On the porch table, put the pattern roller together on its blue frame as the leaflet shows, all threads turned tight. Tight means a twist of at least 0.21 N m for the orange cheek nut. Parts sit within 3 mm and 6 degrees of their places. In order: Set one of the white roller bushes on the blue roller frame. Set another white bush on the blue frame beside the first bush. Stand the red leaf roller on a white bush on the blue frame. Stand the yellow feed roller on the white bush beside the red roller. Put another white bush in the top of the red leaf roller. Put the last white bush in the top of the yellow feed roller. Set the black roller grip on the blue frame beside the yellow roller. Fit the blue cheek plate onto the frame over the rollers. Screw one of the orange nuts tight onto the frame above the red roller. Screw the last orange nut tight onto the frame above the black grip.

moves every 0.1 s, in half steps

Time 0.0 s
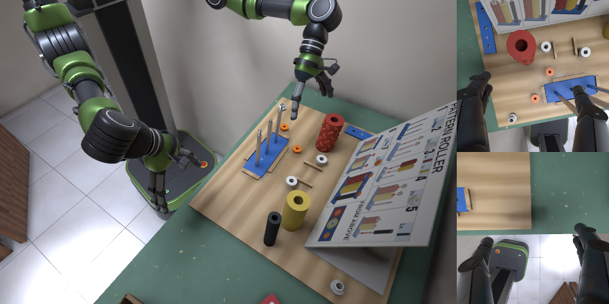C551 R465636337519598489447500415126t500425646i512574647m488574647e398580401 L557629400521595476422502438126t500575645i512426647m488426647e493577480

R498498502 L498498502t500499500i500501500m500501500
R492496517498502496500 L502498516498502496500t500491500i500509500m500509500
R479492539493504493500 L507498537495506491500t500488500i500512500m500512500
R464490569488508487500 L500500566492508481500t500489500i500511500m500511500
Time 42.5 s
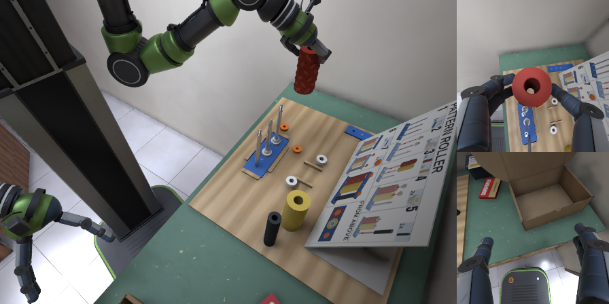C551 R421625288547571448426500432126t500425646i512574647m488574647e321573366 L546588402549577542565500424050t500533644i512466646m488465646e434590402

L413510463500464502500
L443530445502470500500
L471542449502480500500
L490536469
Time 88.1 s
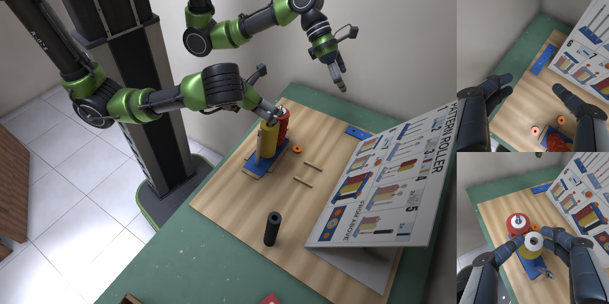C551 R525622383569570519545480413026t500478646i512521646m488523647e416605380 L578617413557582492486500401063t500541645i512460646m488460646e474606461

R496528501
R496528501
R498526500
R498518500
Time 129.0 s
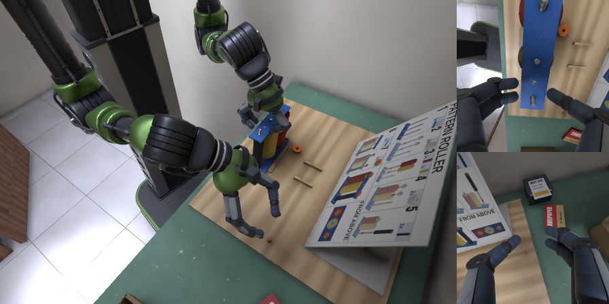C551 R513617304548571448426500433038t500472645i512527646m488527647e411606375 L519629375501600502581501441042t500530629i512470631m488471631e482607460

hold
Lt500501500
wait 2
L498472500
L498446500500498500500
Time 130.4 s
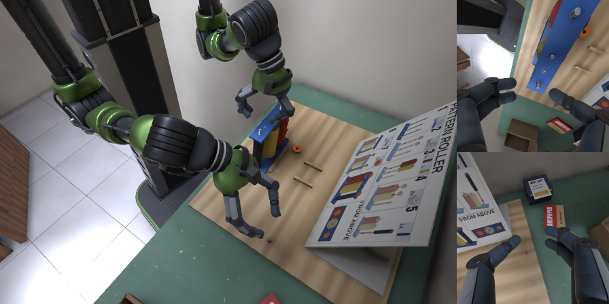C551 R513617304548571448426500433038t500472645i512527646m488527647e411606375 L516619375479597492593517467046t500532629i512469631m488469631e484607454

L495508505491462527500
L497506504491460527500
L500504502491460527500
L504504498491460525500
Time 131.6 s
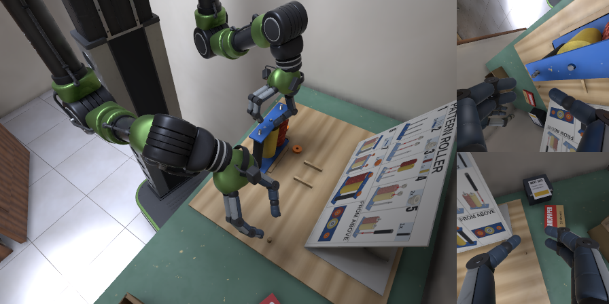C551 R513617304548571448426500433038t500472645i512527646m488527647e411606375 L521620371461577449578557525046t500532629i512469631m488469631e484607457

L528494494488458520500
L528494494489458522500
L530494496489458522500
L532494498489458522500
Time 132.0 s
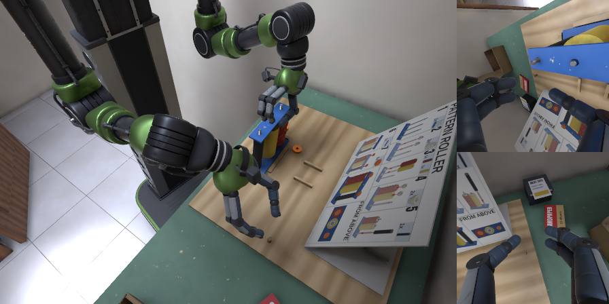C551 R513617304548571448426500433038t500472645i512527646m488527647e411606375 L526619369466568435562568539046t500532629i512469631m488469631e483607458

L533494502488458520500
L534494502488458520500
L535494504491460521500
L537494505491460521500
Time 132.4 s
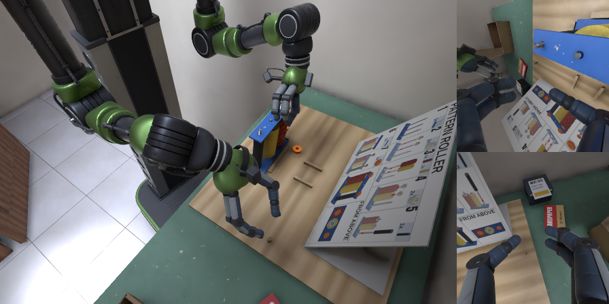C551 R513617304548571448426500433038t500472645i512527646m488527647e411606375 L532618369476560424542578547046t500532629i512469631m488469631e483607458

L537494507491458521500
L537494509491458521500
L538496511491458523500
L538496513491458523500
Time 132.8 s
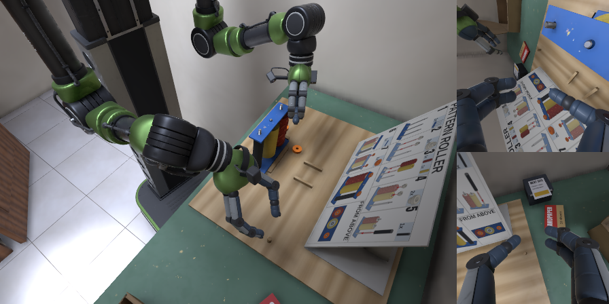C551 R513617304548571448426500433038t500472645i512527646m488527647e411606375 L540617370488553416518584551046t500532629i512469631m488469631e482607459

L538498515491458523500
L537498518493462521500
L526498513494474515500
L511498507497486508500
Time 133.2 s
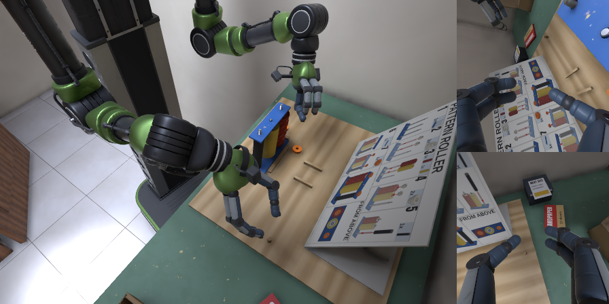C551 R513617304548571448426500433038t500472645i512527646m488527647e411606375 L546616372501548413496587548046t500532629i512469631m488469631e481607459

hold
hold
hold
L511500509497486506500
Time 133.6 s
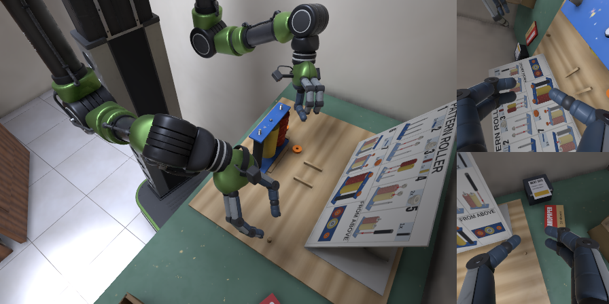C551 R513617304548571448426500433038t500472645i512527646m488527647e411606375 L547616372502548412493588548046t500532629i512469631m488469631e481607459

L526500517496472515500
L535500524493462521500
L538500525493460525500
L538502527493460525500
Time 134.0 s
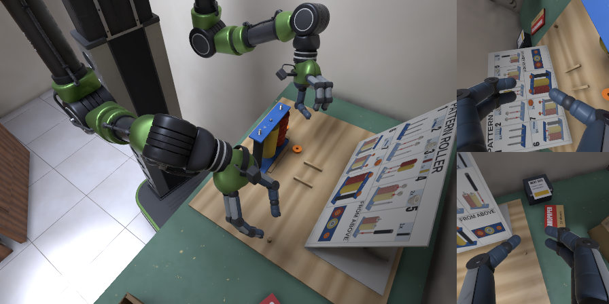C551 R513617304548571448426500433038t500472645i512527646m488527647e411606375 L552617376514546412475587542046t500532629i512469631m488469631e480607460

L536504530493460525500
L534504532491460525500
L532504532491460525500
L533504534493460525500
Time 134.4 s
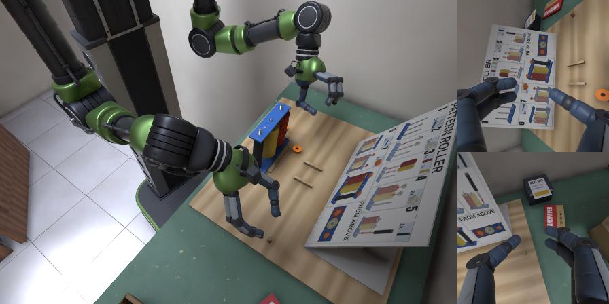C551 R513617304548571448426500433038t500472645i512527646m488527647e411606375 L559617381528545415453583529046t500532629i512469631m488469631e480607460

R501500504500500502500t500497500i500503500m500504500 L531506534493460527500
R509506521505498505500 L529508537493460527500
R520512544509496511500m500503500 L529510539493462527500
R531522571514494516500 L527510539493462527500
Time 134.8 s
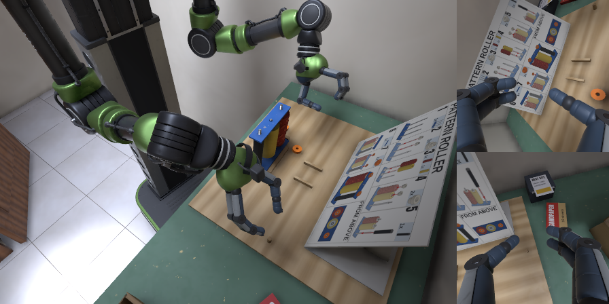C551 R514618307546573450427500432043t500469645i512530646m488530647e412606375 L565619387540548422435575513046t500532629i512469631m488469631e479607460

R542528589517492522500 L525510541491462527500
R547532603521490525500 L523510541491460527500
R550534609522490527500 L521510542491462527500
R550534611524490529500 L519510542491462527500
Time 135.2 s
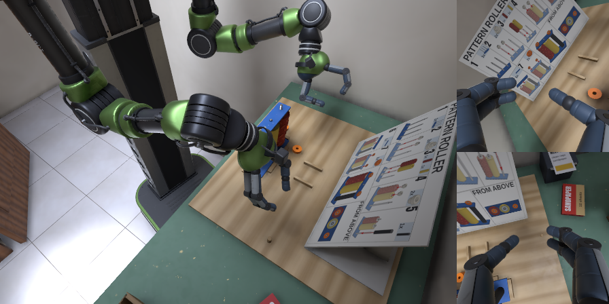C551 R523624324537584461430497428044t500469645i512530646m488530647e419604374 L570621394549552430423563493046t500532629i512469631m488469631e478607460

R550536611524490529500 L519510542491462527500
R550536611524490529500 L517510542491462527500
R550536611524490527500 L519510542489462528500
R550534611524490527500 L519508540489462526500
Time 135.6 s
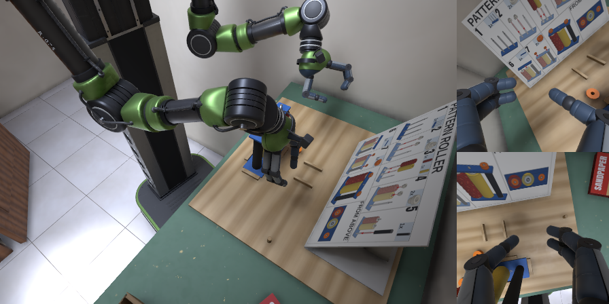C551 R532631343523594475435496424044t500469645i512530646m488530647e429602373 L574623401555557439417548471046t500532629i512469631m488469631e477606459

R550536611526490527500 L519506540487460526500
R552536610526490527500 L519506540487460524500
R550536611526490527500 L517506540487460524500
R550536611524488527500 L517506538485462524500
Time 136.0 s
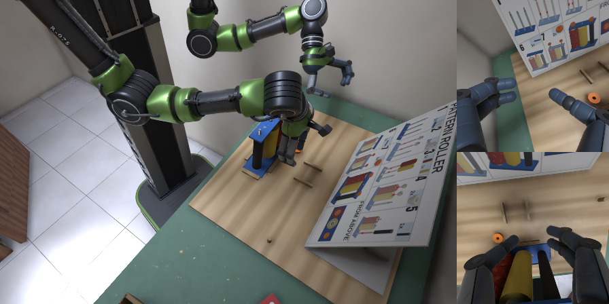C551 R541638363508599490440497420044t500469645i512530646m488530647e443596374 L578625408559562448421533449046t500532629i512469631m488469631e476606459

R550536609524488527500 L515504538485462524500
R547536603523490525500 L513504539485462524500
R542536593521492524500 L511504539485462524500
R526540565514494514500 L509504537483464524500
